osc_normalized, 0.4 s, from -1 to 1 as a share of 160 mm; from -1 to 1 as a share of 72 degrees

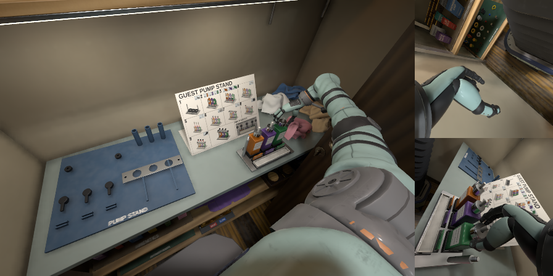R 371 -634 984, 1 1 -100, 57 82 1, 44, tips 13 11 105, 20 67 105, 5 67 106. L 25 325 612, -48 23 -85, -86 5 50, 39, tips 13 -4 104, 12 -75 105, 6 -36 62. Base. Head -31 46. Camera 77 -44 1482, 57 -36 -74, -52 -85 2

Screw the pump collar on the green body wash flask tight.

[0.002, 0.000, 0.006, 0.000, -0.004, 0.004, -0.08, 0.000, 0.000, 0.000, 0.000, 0.000, 0.000, 0.000, 0.000, 0.000, 0.000, 0.000, 0.000, 0.000, 0.000, 0.000, 0.03, 0.000, 0.000, 0.000, 0.000, 0.000, 0.000, 0.000, 0.000, 0.000, 0.000, 0.000, 0.000, 0.000, 0.000]
